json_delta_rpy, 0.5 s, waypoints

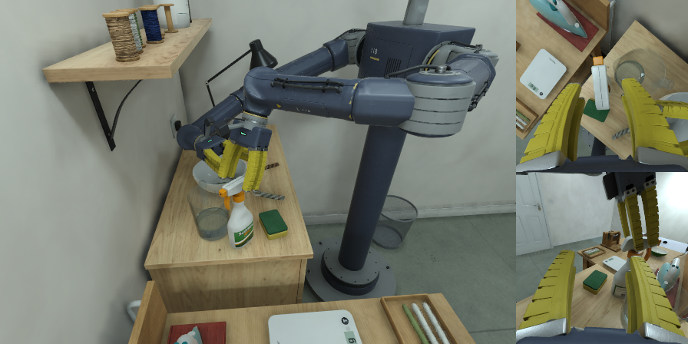R 679 67 195, -41 91 -1, 91 41 -1, 85. L 722 194 216, 39 19 -90, 44 -90 0, 64. Camera 884 729 625, -31 -77 -56, -92 39 -2

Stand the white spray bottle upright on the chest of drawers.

{"right": {"position": {"x": -0.1, "y": 0.0, "z": 0.0}, "grip": 0.76}, "left": {"position": {"x": -17.1, "y": -7.8, "z": 67.3}, "rotation": {"roll": 0.0, "pitch": 0.1, "yaw": -0.1}, "grip": 0.77}}
